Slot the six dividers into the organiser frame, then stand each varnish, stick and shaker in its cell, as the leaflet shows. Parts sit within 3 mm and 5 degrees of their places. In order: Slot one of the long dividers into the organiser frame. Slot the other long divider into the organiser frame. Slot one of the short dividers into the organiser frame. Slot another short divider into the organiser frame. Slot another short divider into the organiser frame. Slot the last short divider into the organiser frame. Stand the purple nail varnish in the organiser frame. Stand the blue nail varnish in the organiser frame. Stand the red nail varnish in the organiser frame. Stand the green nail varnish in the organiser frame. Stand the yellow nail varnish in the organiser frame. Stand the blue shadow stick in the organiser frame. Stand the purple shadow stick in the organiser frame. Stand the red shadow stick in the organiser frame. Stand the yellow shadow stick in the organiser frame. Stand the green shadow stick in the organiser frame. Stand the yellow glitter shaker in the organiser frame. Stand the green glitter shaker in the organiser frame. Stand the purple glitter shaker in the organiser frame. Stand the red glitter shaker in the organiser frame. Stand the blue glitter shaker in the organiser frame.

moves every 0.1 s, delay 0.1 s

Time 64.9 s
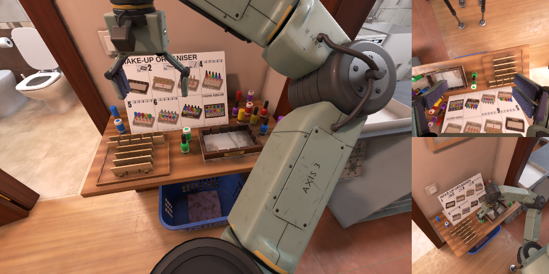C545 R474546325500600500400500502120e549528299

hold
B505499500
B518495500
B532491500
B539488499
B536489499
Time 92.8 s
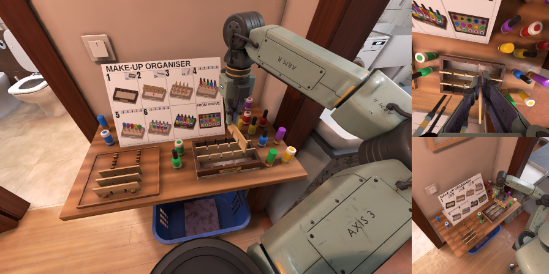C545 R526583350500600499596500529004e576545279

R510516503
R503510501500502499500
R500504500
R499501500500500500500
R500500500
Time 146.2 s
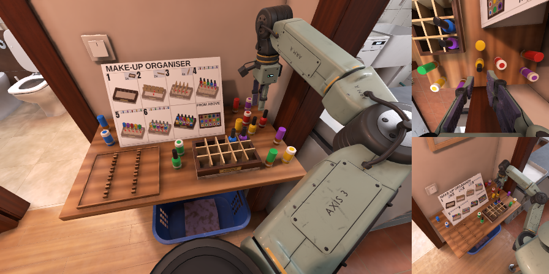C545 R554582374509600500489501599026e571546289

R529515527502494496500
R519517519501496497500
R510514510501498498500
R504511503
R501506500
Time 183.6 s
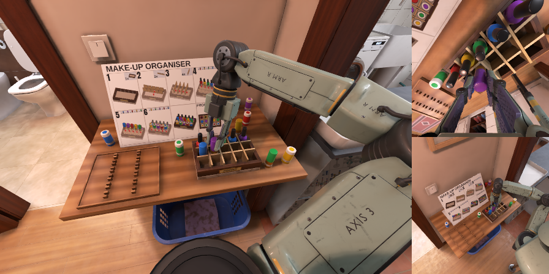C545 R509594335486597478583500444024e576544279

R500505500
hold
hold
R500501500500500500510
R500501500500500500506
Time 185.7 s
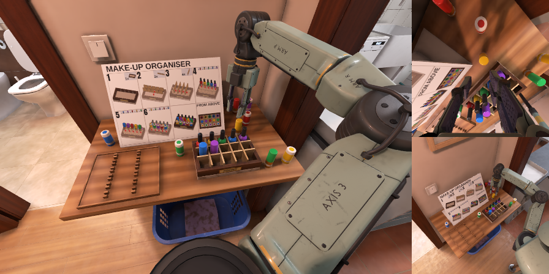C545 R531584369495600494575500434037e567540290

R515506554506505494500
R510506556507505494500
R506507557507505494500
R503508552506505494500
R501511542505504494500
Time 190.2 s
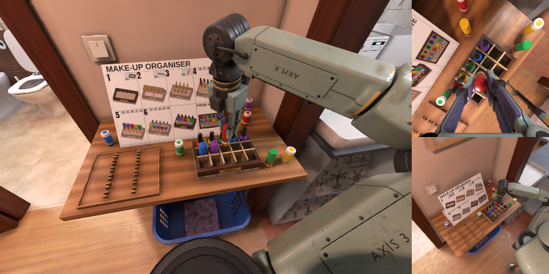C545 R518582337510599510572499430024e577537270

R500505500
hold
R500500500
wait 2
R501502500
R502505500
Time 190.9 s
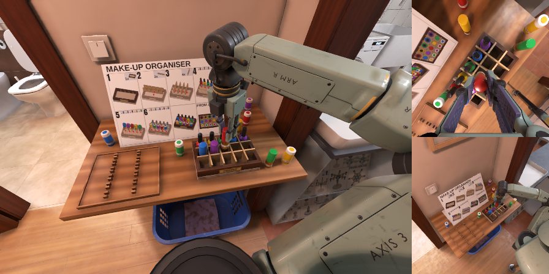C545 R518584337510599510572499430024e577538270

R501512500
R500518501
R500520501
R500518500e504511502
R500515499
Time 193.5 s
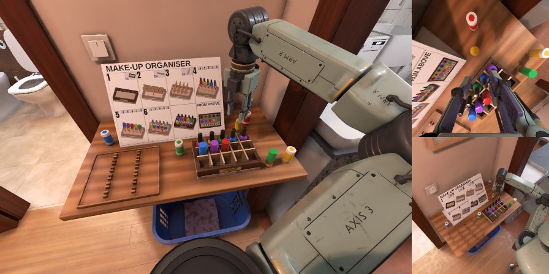C545 R529582358503600503576500435037e574542281

R516525531499498502500
R510521521499498501500
R505516511
R502511504
hold
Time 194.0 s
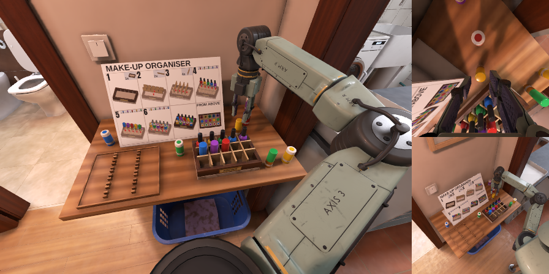C545 R535592370500600499578500437037e572549290

R500502500
hold
hold
R499509501
R499517501
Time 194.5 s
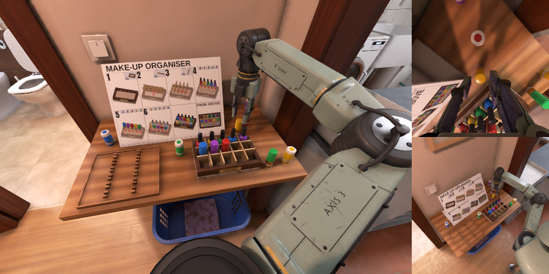C545 R535594370500600500578500437037e572550290

R499519501
R500515500500500500479e504511500
R500508500
R500504500
R500501500
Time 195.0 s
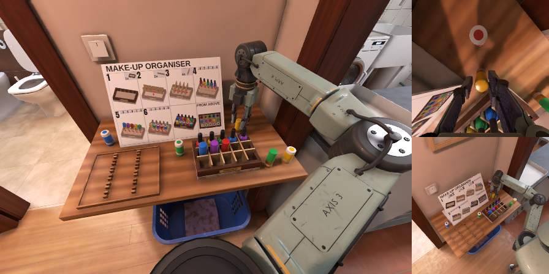C545 R535601371500600500578500437028e574555290

hold
hold
hold
R500500500500500500490
hold
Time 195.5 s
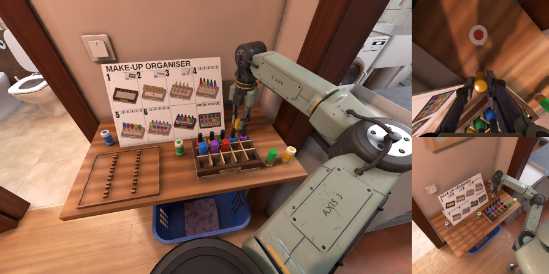C545 R535601371500600500578500437024e574555290

hold
R499488500
R497475499
R489464498
R481460495
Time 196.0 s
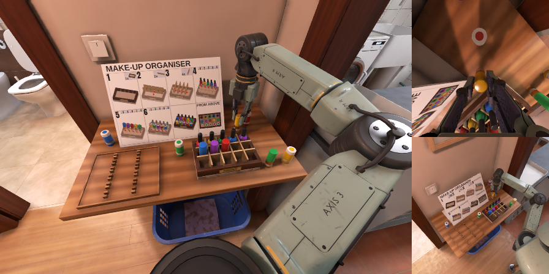C545 R534594370500600500578500437024e573552290

R478459488
R481462480
R488466469
R497472461
R504478455
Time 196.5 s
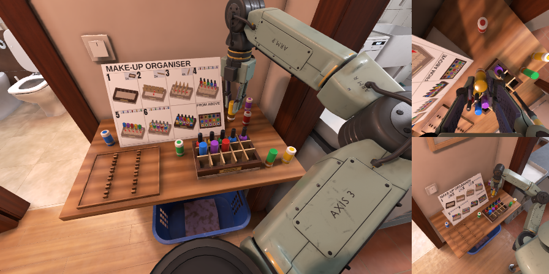C545 R525574360501600501578500437024e570541287

R507488455
R507508462
R506526471e518516479
R504533483
R501529493
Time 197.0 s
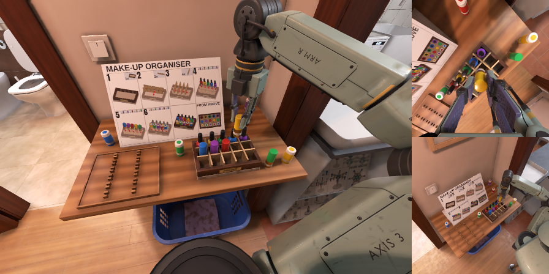C545 R528577340500600501578500437024e578541271

R500520498
R500510500
R501505500
hold
R500500500
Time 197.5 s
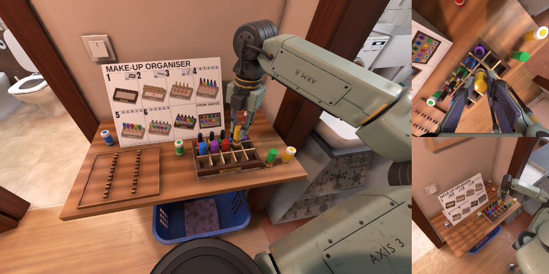C545 R528584339500600500578500437024e581546270

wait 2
R501502499
R501505499
R501512500
R501518500
R500520500
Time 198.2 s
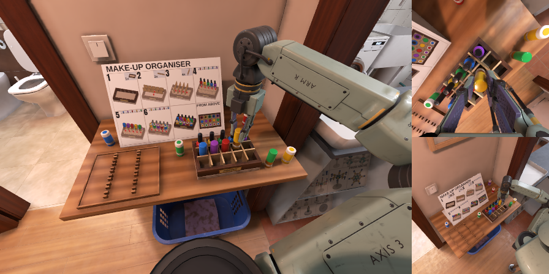C545 R528588339500600500578500437024e582547269

R500518500
R500515500
R500512500
R500508500
R500505500
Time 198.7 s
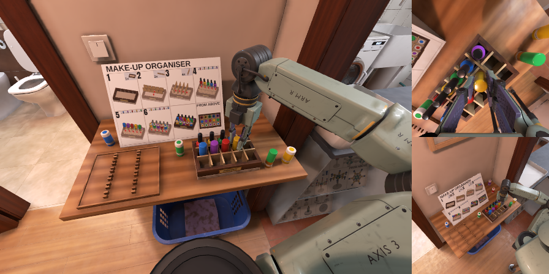C545 R528596339500600500578500437024e583551269

hold
hold
R500501500500500500510
R500501500500500500507
hold
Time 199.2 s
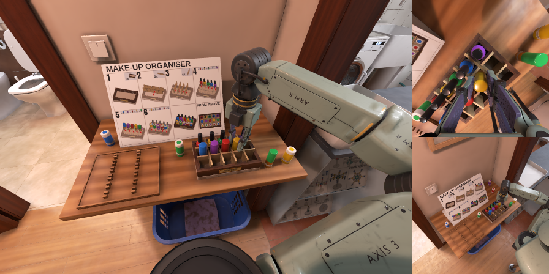C545 R528597339500600500578500437028e583551269

hold
hold
hold
hold
hold
hold
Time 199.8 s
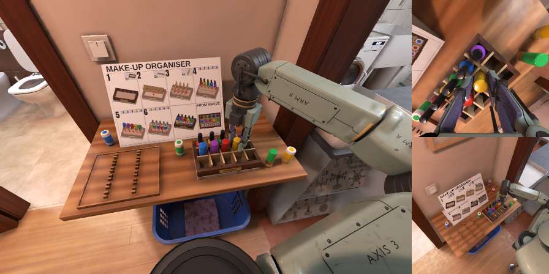C545 R528597339500600500578500437031e583551269

R500489500
R500476500500500500506
R502464499
R506460498
R521471495e501494489
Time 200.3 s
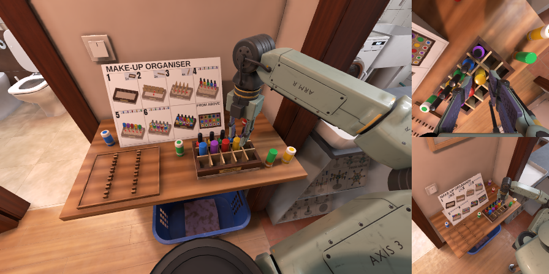C545 R529588339500600500578500437037e582547269

R536487491e509507480
R545501489e512510472
R546508489e508499465
R542514490e506500468
R538518491
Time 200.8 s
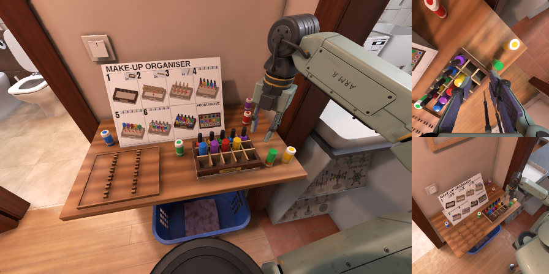C545 R546582334500600500578500437037e585547257

R524522494
R510522497
R502517499
R500510500
R500505500
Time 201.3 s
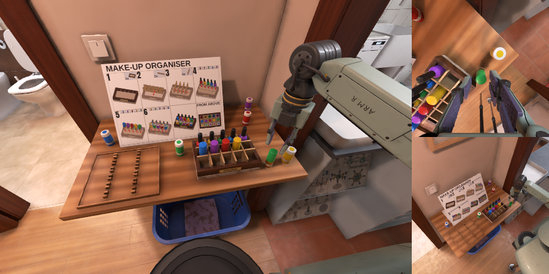C545 R558592331500600500578500437037e588552249

hold
hold
hold
R498502498
R496505495
R497510496
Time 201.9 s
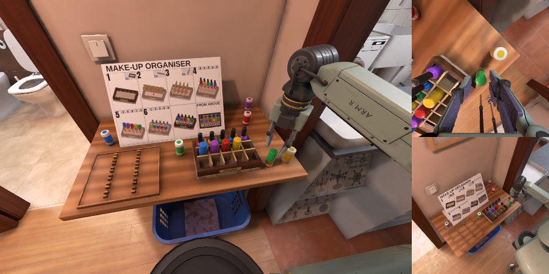C545 R557594331500600500578500437037e588553249

R499515499
R500516500
R500513500500500500479
R500507500
R500504500
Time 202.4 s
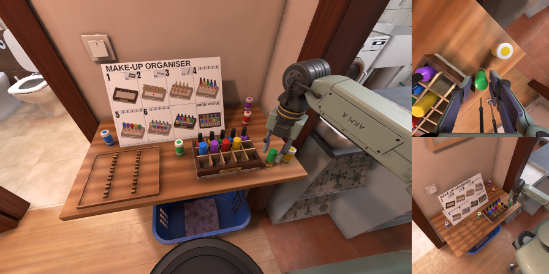C545 R557600330500600500578500437036e589556247

hold
hold
hold
hold
R499486500
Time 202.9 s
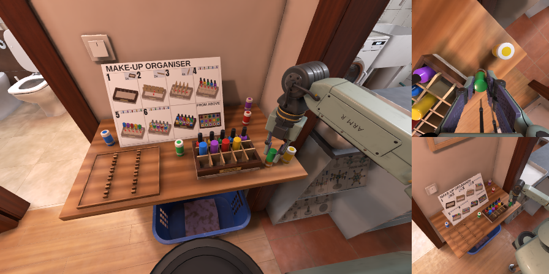C545 R557601330500600500578500437024e589556247

R496470502
R488458507
R478456513
R467462518
R462474521
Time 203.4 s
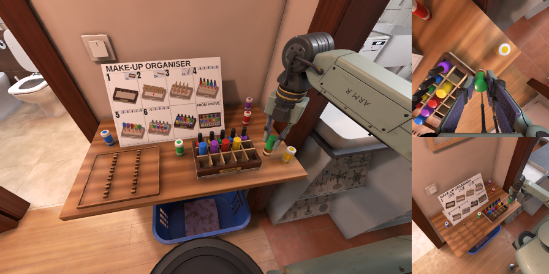C545 R552586333500600500578500437024e586547253

R468494518
R478510512
R490514506
R497510502
R500505500
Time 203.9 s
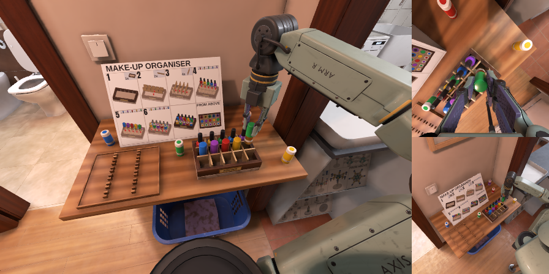C545 R538583341501600500578499437024e581542265

hold
hold
hold
R500502500
R501505499
R501512499
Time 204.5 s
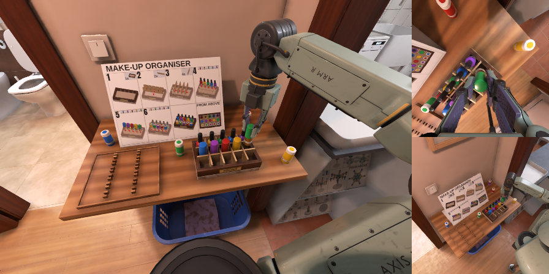C545 R538584341500600500578500437024e582543264

R500518500
R500519501
R500518500
R500516500
R500512500
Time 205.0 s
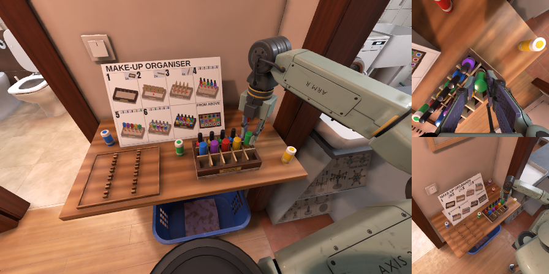C545 R538593341500600500578500437024e583547264

R500508500e503508501
R500504500e502505501
R500502500
hold
hold
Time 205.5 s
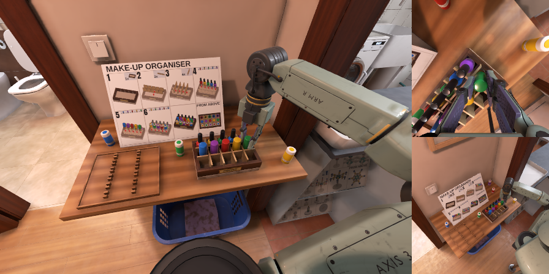C545 R538597341500600500578500437024e584549264

R500501500500500500510
R500501500500500500507
hold
hold
hold
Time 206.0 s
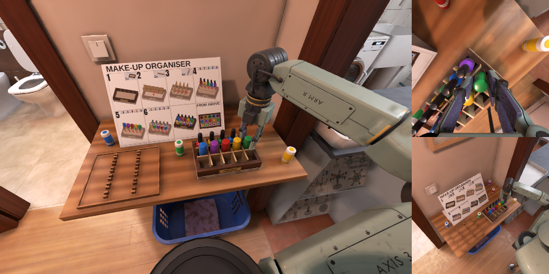C545 R538597341500600500578500437031e584550264

hold
R500488500
R500475500500500500510
R500463500
R502458500
R514464498
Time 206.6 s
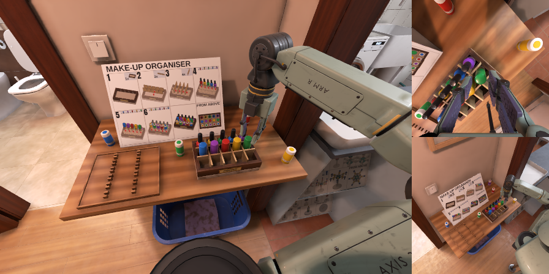C545 R538588341500600500578500437037e583545264

R527476497
R538496496
R541515496
R544524496
R543524496
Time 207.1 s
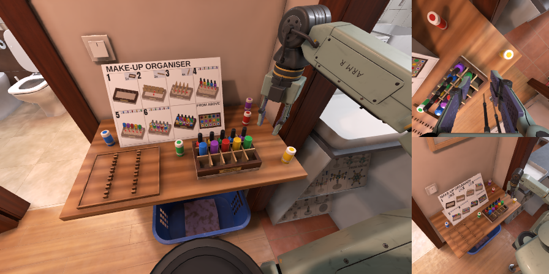C545 R553580339500600500578500437041e584544258

R542524495
R538523496
R528521497e504508489
R518520498e501499490
R509515499e500498493
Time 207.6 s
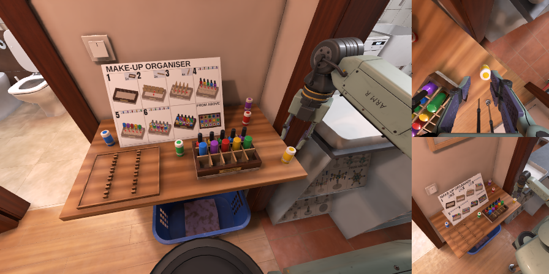C545 R573592337500600500578500437041e588553250

R502509500e500500498
R500505500
hold
hold
hold
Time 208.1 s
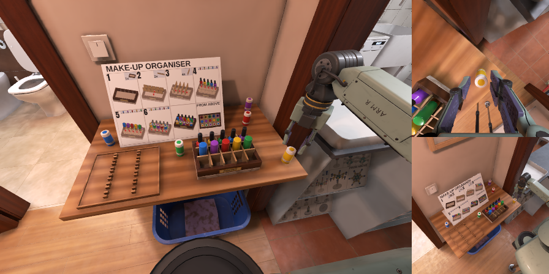C545 R575597337500600500578500437041e588552248

R497502497
R496505494
R497511495
R499516498500500500479
R500513500
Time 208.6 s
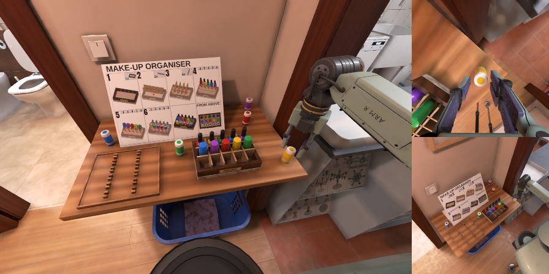C544 R574601335500600500578500437041e589553247

R500505500
hold
R500500500
hold
hold
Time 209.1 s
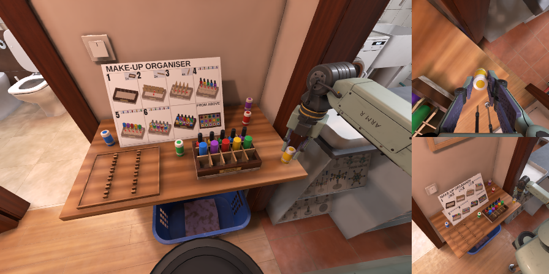C545 R574603335500600500578500437028e589555246

hold
hold
R495487499
R488474498500500500490
R473469496500499500500
R459471494
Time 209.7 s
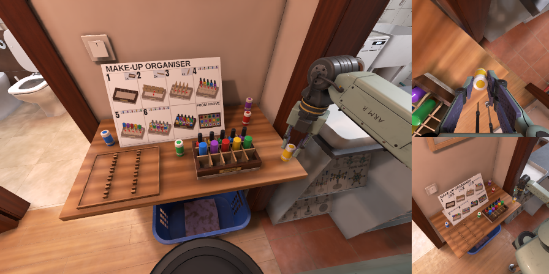C545 R572598334500600500578500437028e588552247

R450476492499498500500
R447480492
R447483492500498501500
R447484492500498501500e495494518
R447484492e496500525
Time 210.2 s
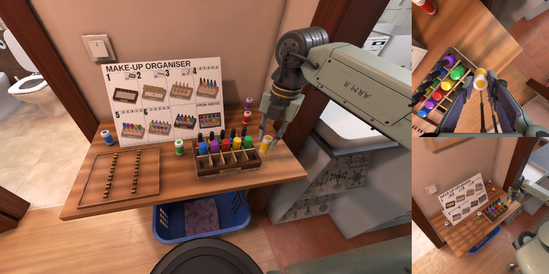C545 R546585331501600501580500440028e584542250

R447485492499498501500e491492525
R445485491e487486525
R444487491500498500500e488494532
R446496492e488497534
R450505493500498501500
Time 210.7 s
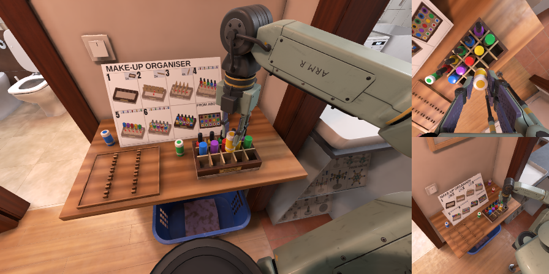C544 R517577326501600500582499442028e579538265

R465515495
R481522497500499501500e499510515
R493520499e504520514
R498512500e505518510
R500505500
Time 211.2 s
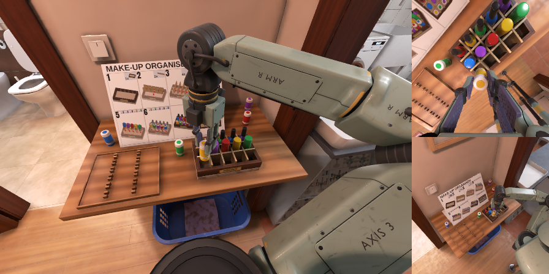C545 R501584324501600500583500444028e576540276

hold
hold
hold
R500507500
R500514501
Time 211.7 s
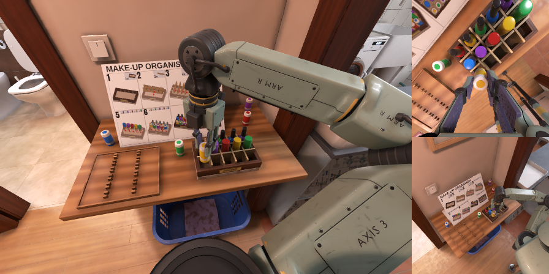C545 R501586324500600500583500444028e576542277

R500520501
R500522500
R501520499
R500516500
R500510500
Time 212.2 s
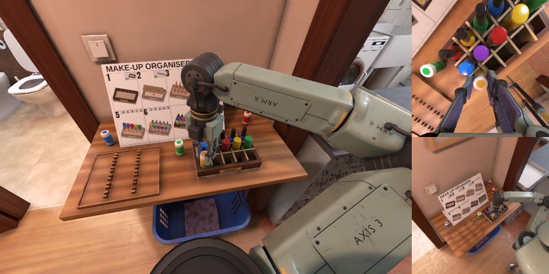C545 R501596324500600500583500444028e578546277

R500505500
R500502500
hold
hold
R500501500500500500510
R500501500500500500507
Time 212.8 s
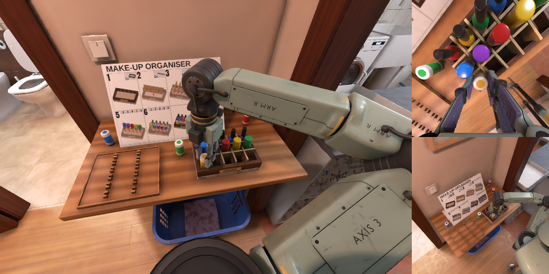C545 R501598324500600500583500444028e578547278

hold
hold
hold
hold
R500488500500500500506
R498477502500501500500
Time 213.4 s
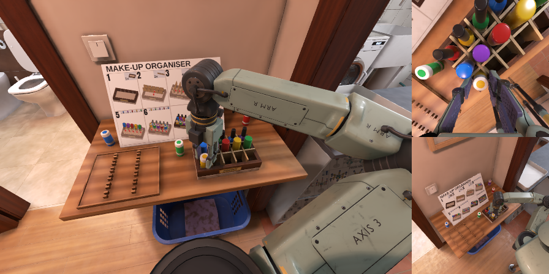C545 R501598324500600500583500444035e578547278

R488473510500505500500
R477477520500508500500
R469486527500510500500e473493537
R466497529500510500500e472506544
R465507530500509501500e471504539
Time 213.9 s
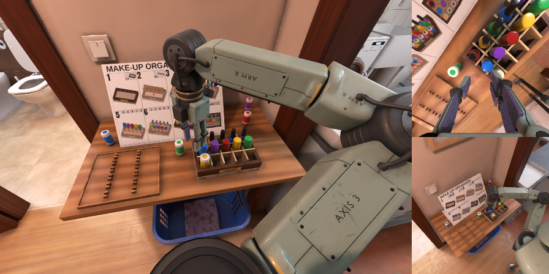C544 R491587333500600500575500434041e570540287

R469513527500509500500e474499529
R479517518501507500500e483503519
R488520511501506500500e493512514
R496517504e500518510
R499511501e503516506
